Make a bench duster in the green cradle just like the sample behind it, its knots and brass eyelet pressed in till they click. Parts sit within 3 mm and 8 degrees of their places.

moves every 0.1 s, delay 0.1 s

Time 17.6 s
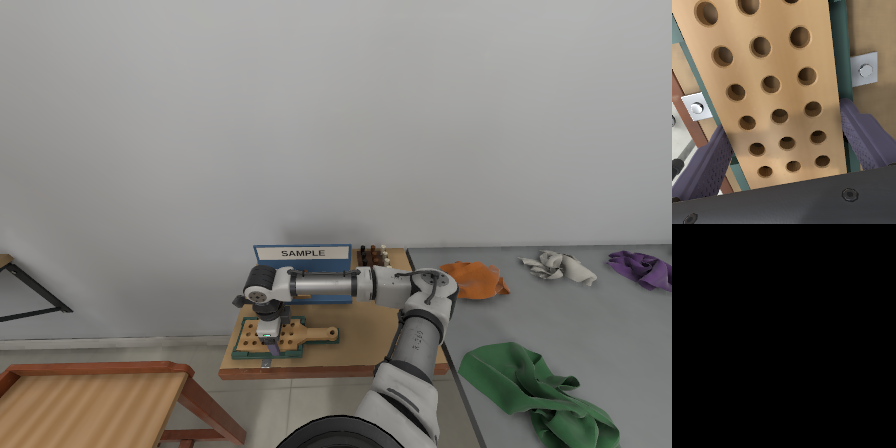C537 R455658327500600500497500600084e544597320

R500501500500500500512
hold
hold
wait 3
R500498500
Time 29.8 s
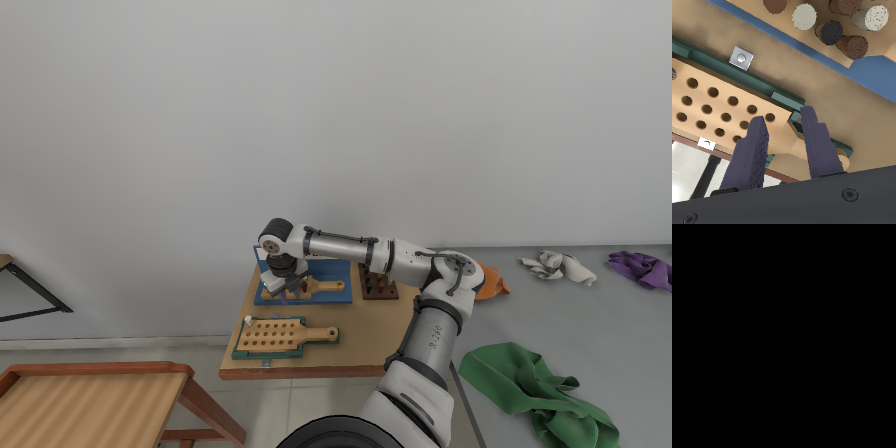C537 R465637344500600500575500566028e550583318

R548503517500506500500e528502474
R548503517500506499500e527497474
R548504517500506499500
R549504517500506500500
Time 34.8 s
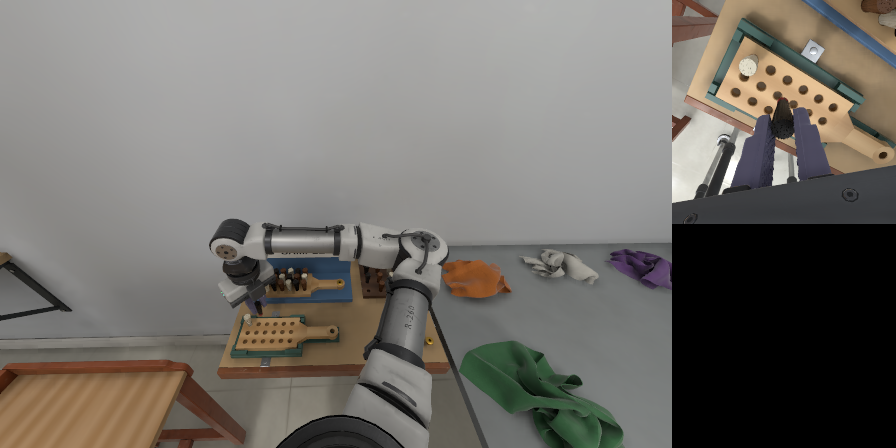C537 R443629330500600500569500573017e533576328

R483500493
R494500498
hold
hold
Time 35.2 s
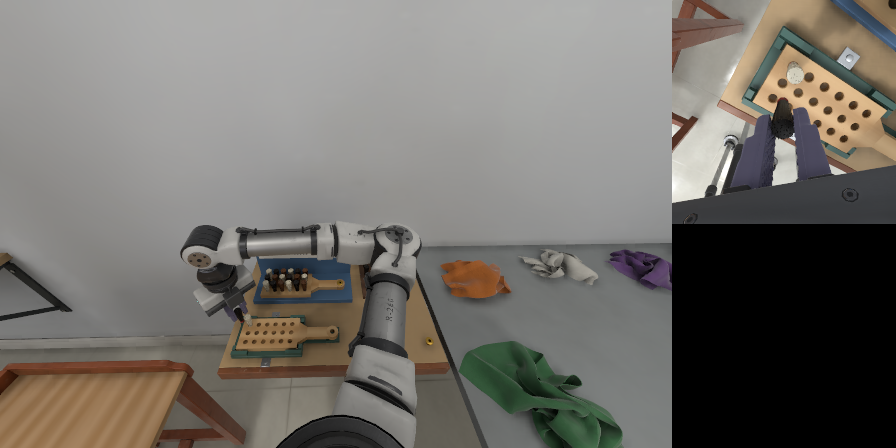C537 R434629327500600500568500573017e524576331

R501516500
R501531499
R501532500
R501526500e502512499
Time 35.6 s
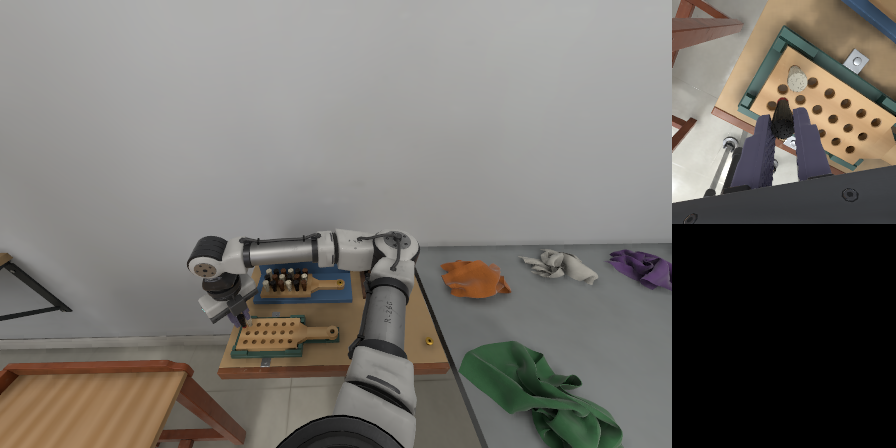C537 R434638326500600500568500573017e524580331

R500519500e502508499
R500514500e500504500
R500512500
R500511500
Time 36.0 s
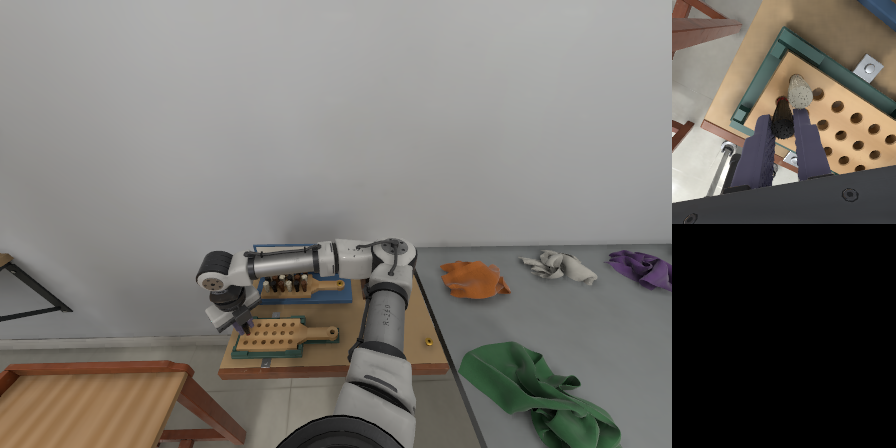C537 R435646326500600500568500573017e525584331

R500509500
R500510500
R500510501
hold
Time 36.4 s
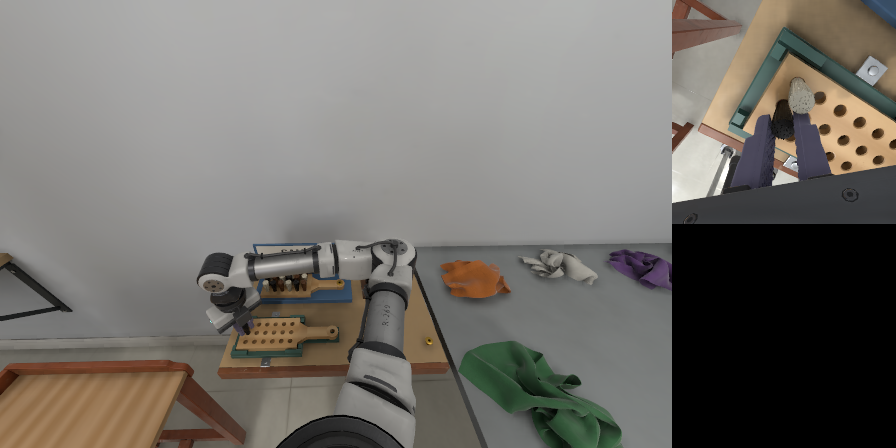C537 R434647327500600501568500573017e524585331

R500510500
hold
R501509500
R501505500
R501502500499500499510
R501501499500500499507
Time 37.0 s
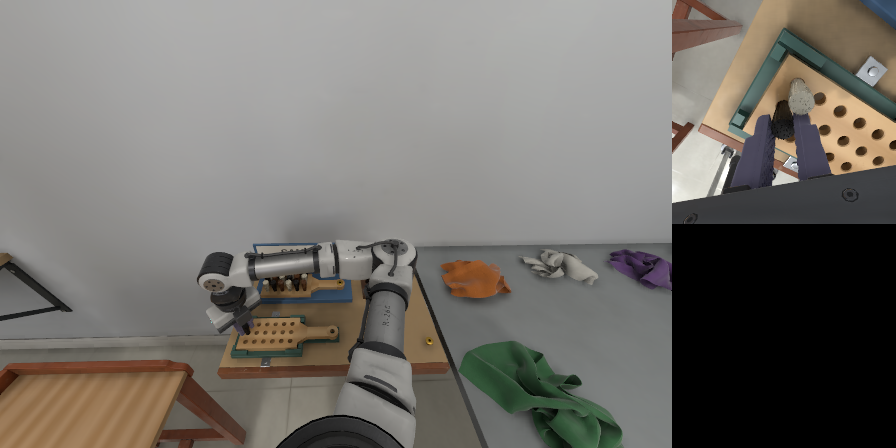C537 R434647327499600500568500573017e525585331

hold
hold
hold
R500500500
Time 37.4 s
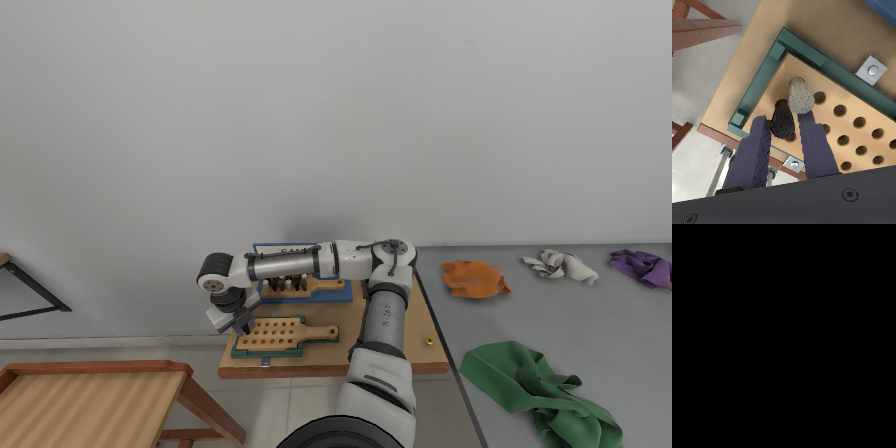C537 R435647326500600501568500573024e525585331

R500497500
R500486500
R500475500
R501472501
R505476503499500500504e506486499
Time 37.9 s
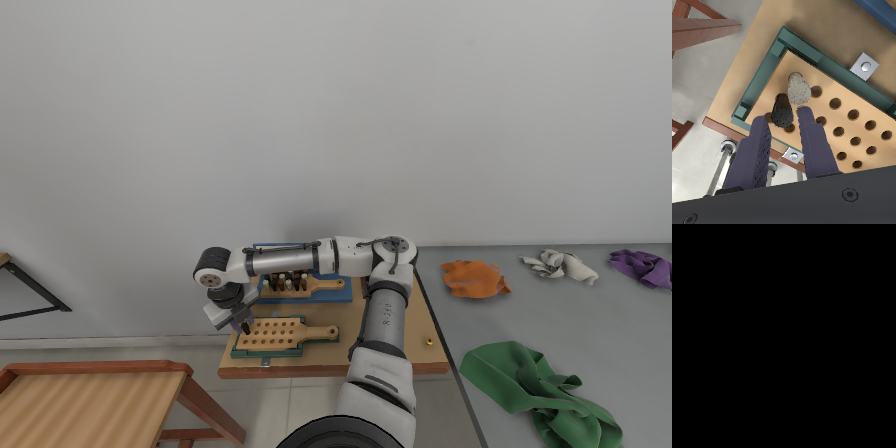C537 R435643326500600501568499573024e525582331

R519485510499501500500
R535494518
R544500523500503500500
R547501525500504500500e543500478
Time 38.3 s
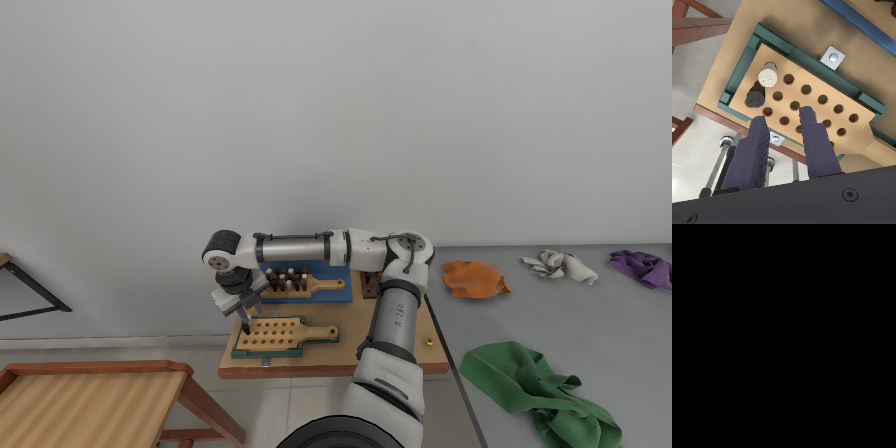C537 R443634331500600500569500572028e533579328

R548502525500505500500e540498476
R548503525500506500500
R548504525500506500500
R548504526500506499500
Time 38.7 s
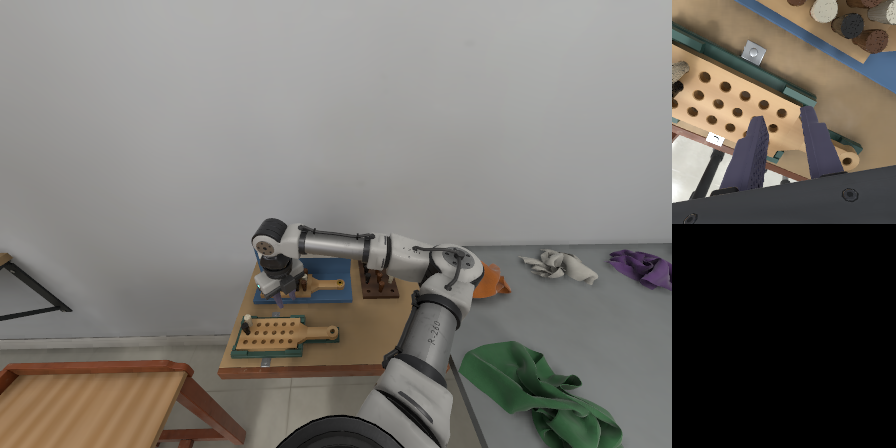C537 R460635340500600500573500568028e550580318

R548503525500506499500e524500478
R548503525500506500500e522498478
R548503525500506500500e521500478
R547504525500505500500e518501480
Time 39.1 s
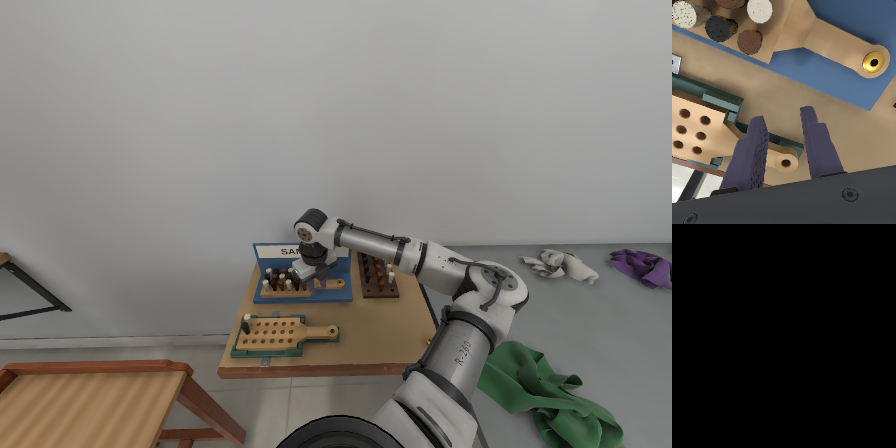C537 R484636353500600500580500560028e562580308

R547504524500505499500e513502484
R547503525500505499500e512501485
R547504525501504500500e509501488
R546507524e508502489
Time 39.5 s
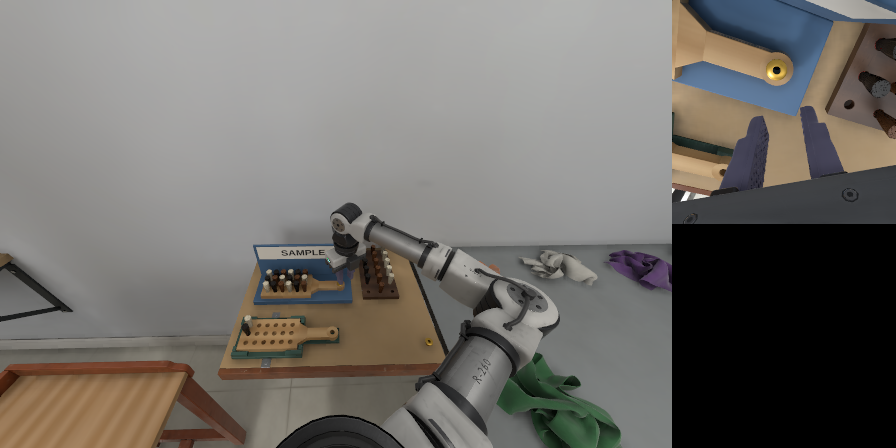C537 R504639364500600500584500554028e568582300

R538510520
R528514514500500499500
R515510508
hold
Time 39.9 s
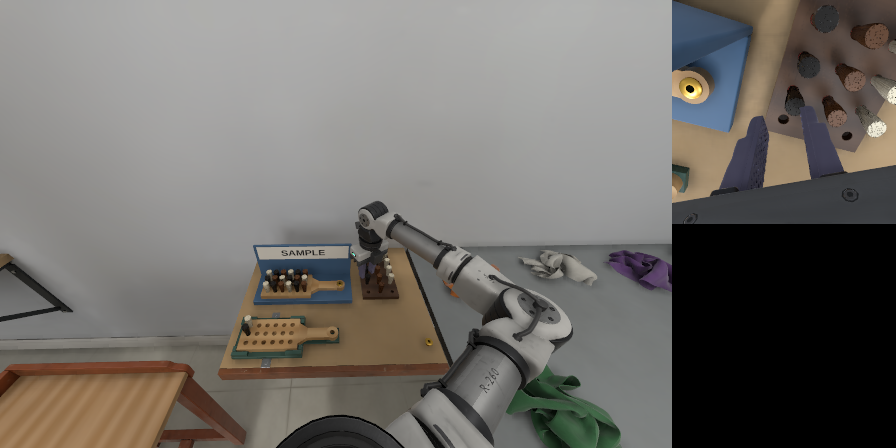C537 R519643372499600500585501552028e570584297

hold
hold
R499506500
R499512500
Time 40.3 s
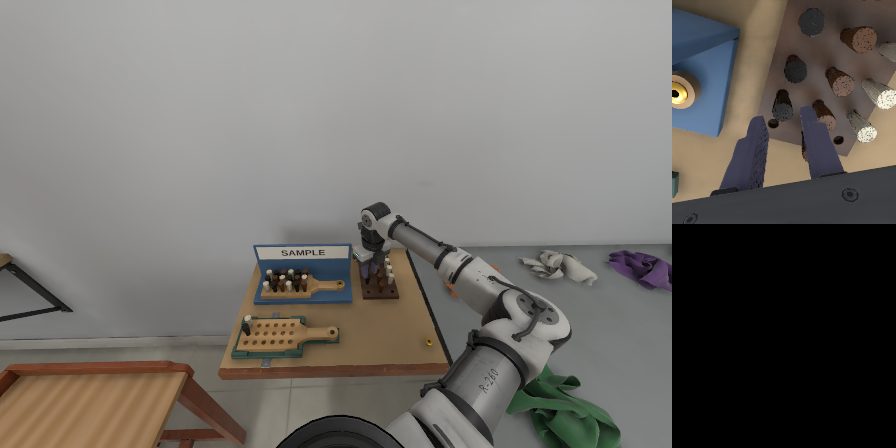C537 R522644373500600500585500552028e570584297

R500514500
R500512500
R500508500
R500505500
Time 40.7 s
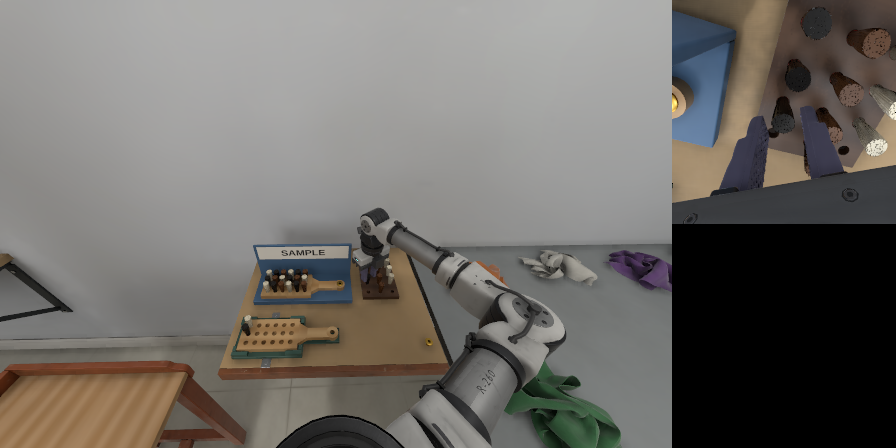C537 R522650373500600500585500552028e570587297

hold
hold
R500500500500500500472
hold
hold
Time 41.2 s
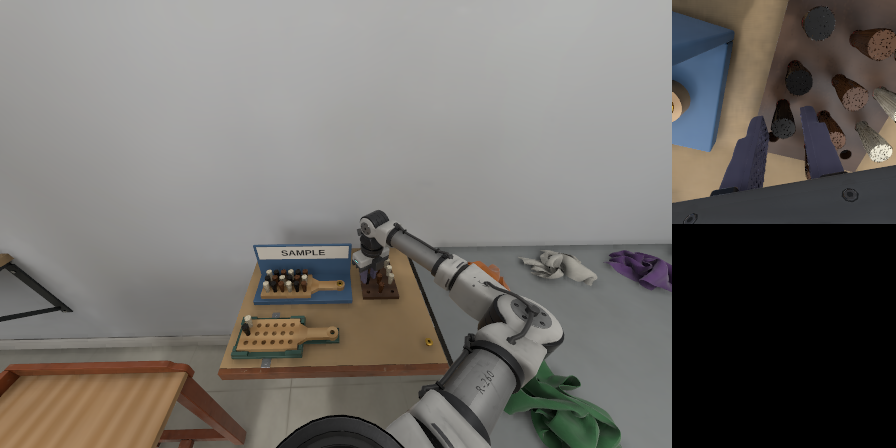C537 R522651373500600500585500552028e570588297

hold
hold
hold
R500497500
R500483500e502489499
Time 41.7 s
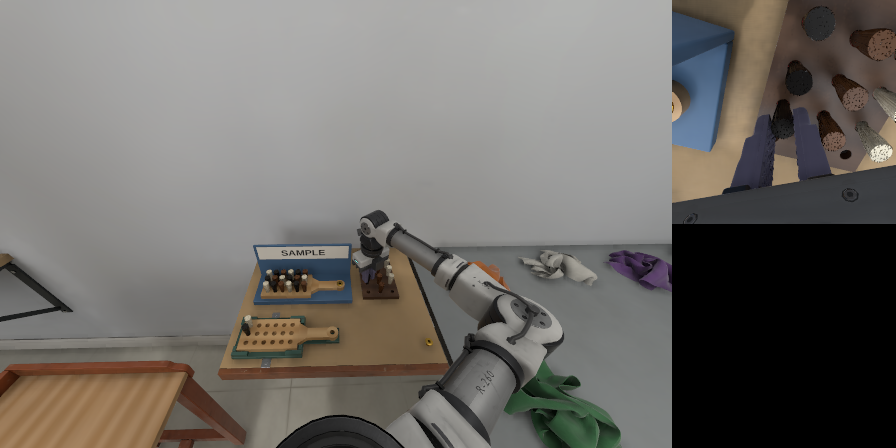C537 R522651373500600500585500552017e570588297

R499468500e501482501
R497457498e501477501
R492456496e499478502
R477468489500499500500e497485504
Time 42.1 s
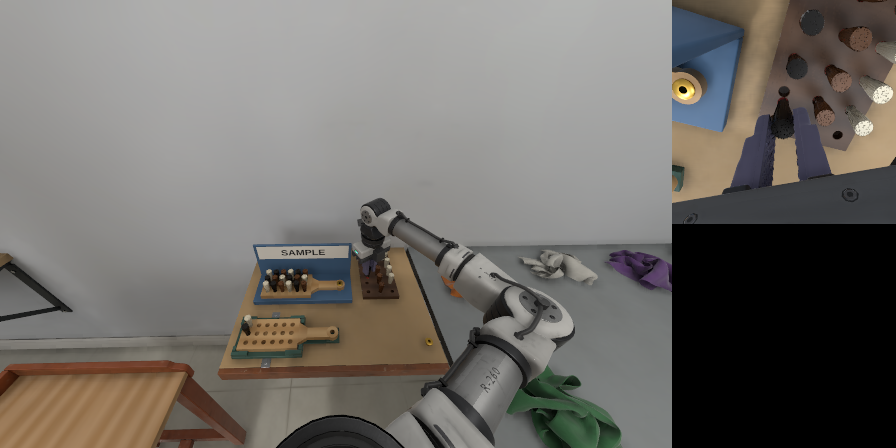C537 R521638373500600501585500552017e570580297

R462482482500497500500e494490508
R454494478499495500500e493495509
R452498477499494501500
R451501476500494501500
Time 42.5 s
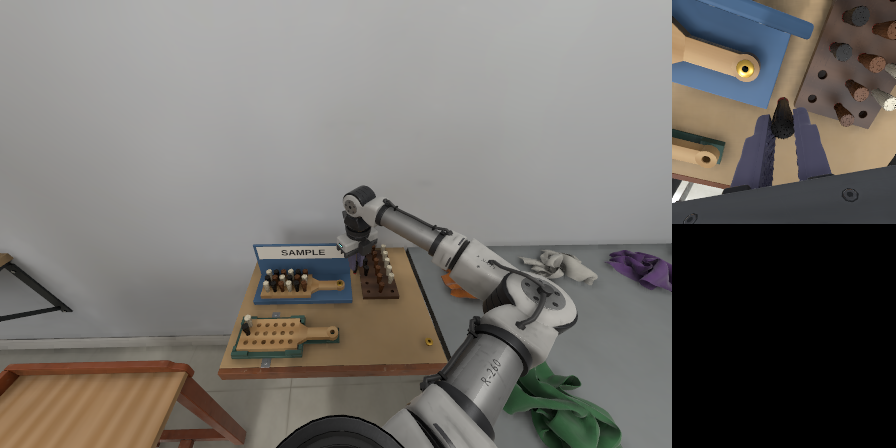C537 R507628366501600500583499556017e568575300

R451500476500494500500
R450502476500494500500e484498519
R450501476500494500500e479497522
R451501476500494501500e477499522
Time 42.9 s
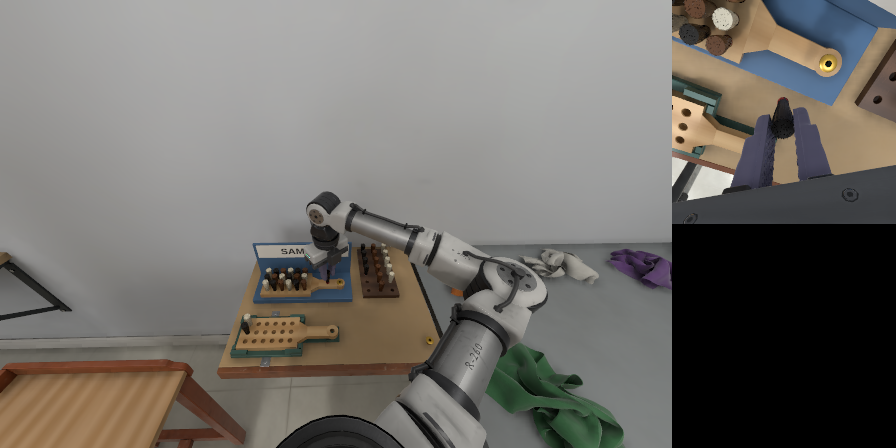C537 R486629355500600501578499563017e562575307

R451502476499494501500e474500523
R451500477500494500500
R451500476500494500500
R451501476
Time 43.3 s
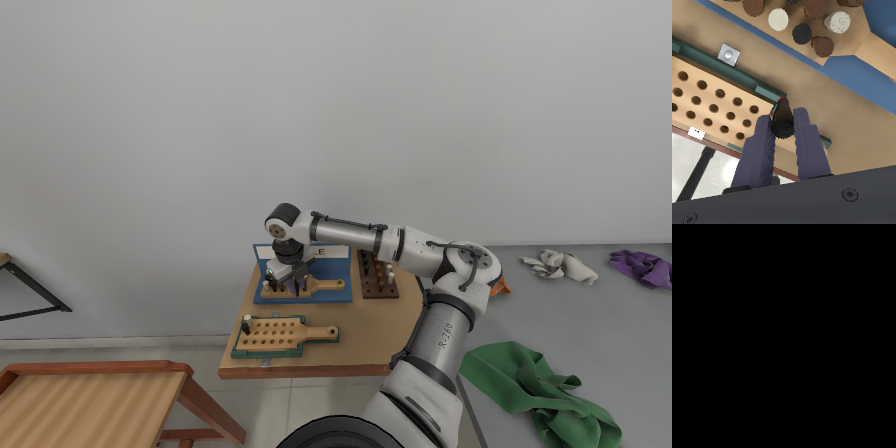C537 R465629345500600500572499570017e550575317

R452501477500498501500e462498522
R458501480e466497518
R467500484e472497513
R482500491e484499507
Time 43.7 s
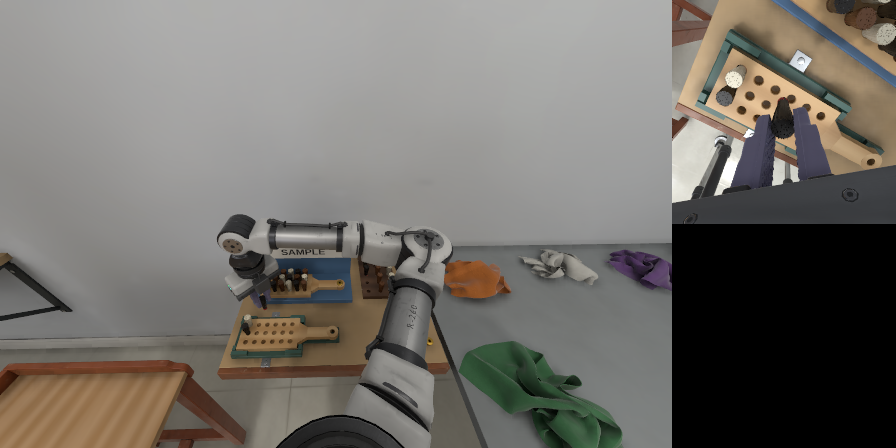C537 R445630335500600500569499573017e535574327

R494500497e496500502
Re501500500
hold
R500502500
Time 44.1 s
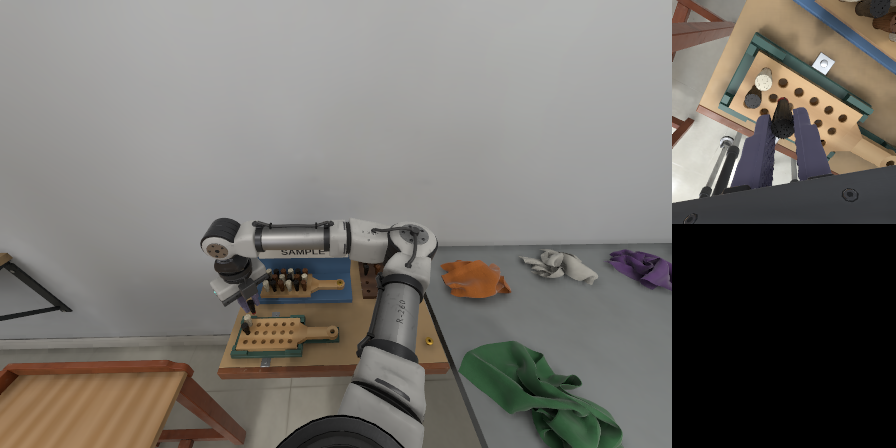C537 R440629333500600500569500572017e530574329

R501515500
R501529500
R500531500
R500526500
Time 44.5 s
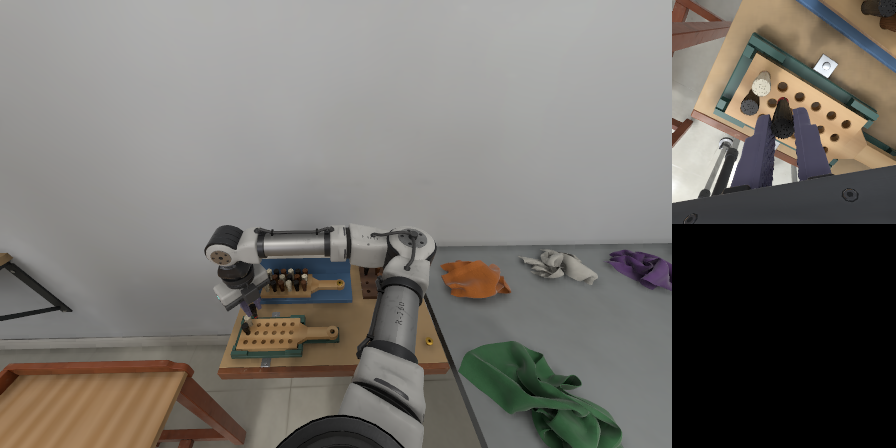C537 R440636333500600500569500573017e531577329

R500519500
R501514500
R500512500
R500511500
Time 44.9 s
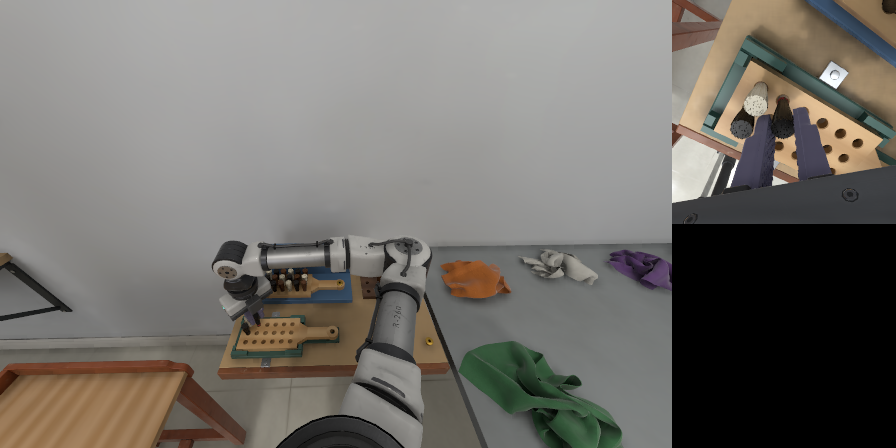C537 R440645332500600500569500573017e531582329

R500509500
R500509500e500502500
R500510500e500501500
hold
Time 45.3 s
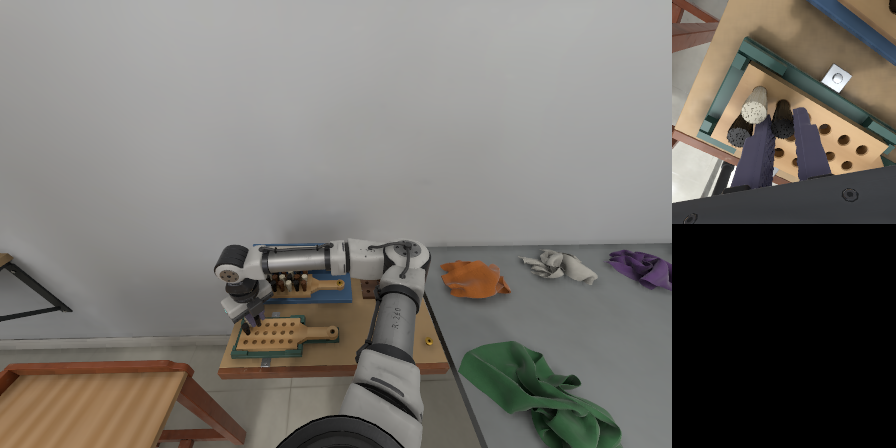C537 R440647333499600501569500573017e530584329

hold
hold
R501505500
R501501500499500499510
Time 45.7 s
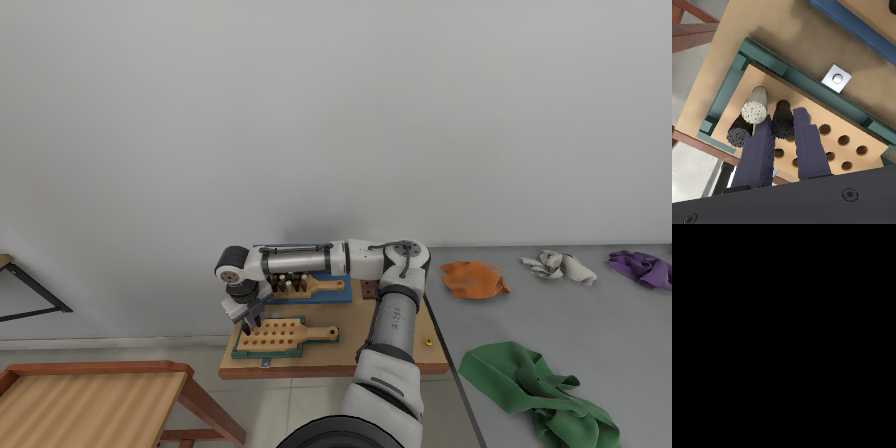C537 R440648333499600501569500573017e530584329

R501500499499500499507
hold
hold
R500497501
